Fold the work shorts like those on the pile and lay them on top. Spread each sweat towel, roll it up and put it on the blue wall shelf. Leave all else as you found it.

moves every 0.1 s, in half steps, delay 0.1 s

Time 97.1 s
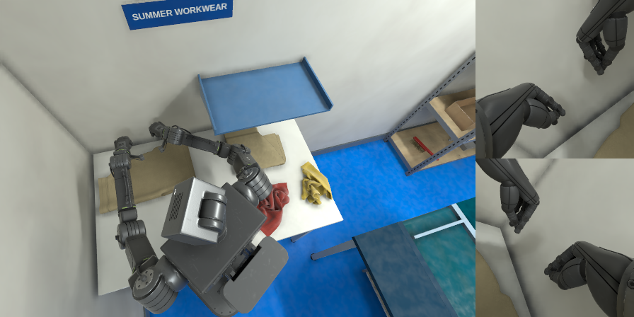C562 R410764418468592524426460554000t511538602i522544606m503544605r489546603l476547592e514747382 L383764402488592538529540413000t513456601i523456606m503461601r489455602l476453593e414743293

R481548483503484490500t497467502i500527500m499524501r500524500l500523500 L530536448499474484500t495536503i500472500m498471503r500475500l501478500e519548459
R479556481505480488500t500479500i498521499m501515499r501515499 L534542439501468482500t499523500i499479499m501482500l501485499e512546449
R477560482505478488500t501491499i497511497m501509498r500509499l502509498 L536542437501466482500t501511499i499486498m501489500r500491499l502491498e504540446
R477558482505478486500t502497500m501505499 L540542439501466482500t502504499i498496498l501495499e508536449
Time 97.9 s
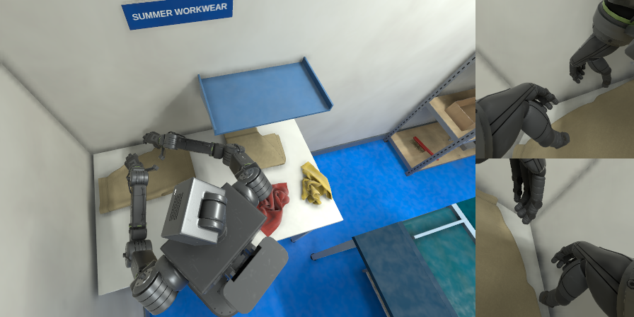C562 R403782413478595522410471532052t511506604i519571606m503571605r489572602l477573591e507745382 L395777383494594535565530430052t511493604i519429606m503429605r489428602l477427592e419757277

R485534485505476484500i499500500 L536538443499466482500e524526468
R487532485505476482500t501501501 L536536445499466482500t501499500e528524472
R487532487505476482500t502501501 L536536447499466484500i499500500m501500501e536526475
R487528489505474482500 L536534447499466484500t501500500
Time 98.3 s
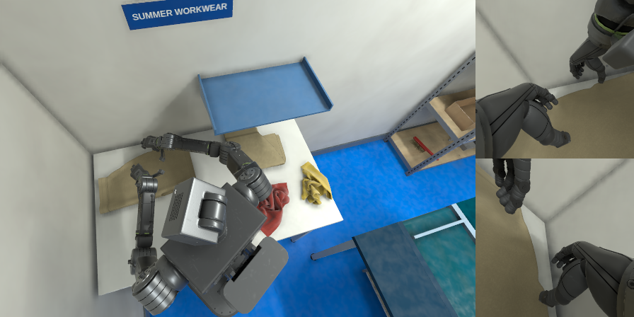C562 R400788411484596522404480518052t512507604i518572606m503571605r489572602l477573591e503742383 L401784374497594534580522445051t512492604i519429606m503429605r489428602l477427592e424762271

R489528489505474482500 L536534449499464484500t501500500
R489524489503476484500 L536532449499464484500
R491520489503476484500 L535532451497464484500
R491516489505476484500 L535530451497464484500e561520488
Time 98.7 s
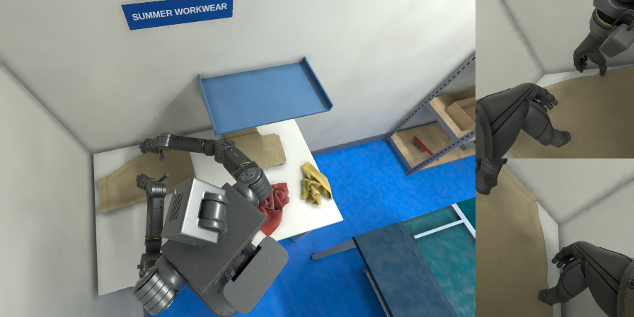C562 R399793410491597523401489504051t513507605i518572606m503571605r489572602l477573591e497739383 L407789366499594533591514462051t512492604i518429606m504429606r489428602l477427592e432767267

R493512490505476484500 L533530454497466486500e561516490
R495506492503480486500 L529524460499470488500
R497502492503484488500 L522518468499476490500
R498500496501490492500 L515512481
